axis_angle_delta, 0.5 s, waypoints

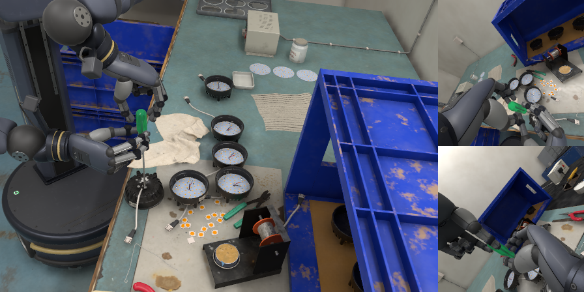R 601 -39 203, 9 100 1, 100 -9 0, 13, tips 15 31 124, 24 60 126, 7 59 125, -10 43 56, -22 41 51. L 597 -33 250, 0 0 -100, -33 -94 0, 27, tips 15 -26 124, 24 -67 125, 6 -68 125, -10 -40 66, -21 -39 60. Camera 1139 -360 743, -52 53 -67, 65 75 9

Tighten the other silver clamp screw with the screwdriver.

right position: 0.0 -0.1 -0.3; rotation: -0.76 0.65 -0.03 0.2; gripper: 0.0; thumb: 0.1 2.1 -0.7; index: -0.2 -1.3 -0.4; middle: -0.1 -0.9 -0.4; ring: 0.0 0.0 0.0; little: 0.0 0.0 0.0
left position: 0.1 -0.2 0.0; rotation: 0.32 0.36 -0.87 0.2; gripper: 0.9; thumb: 0.0 -0.9 0.0; index: 0.0 0.6 0.0; middle: 0.0 1.0 0.0; ring: 0.0 0.0 0.0; little: 0.0 0.1 0.0
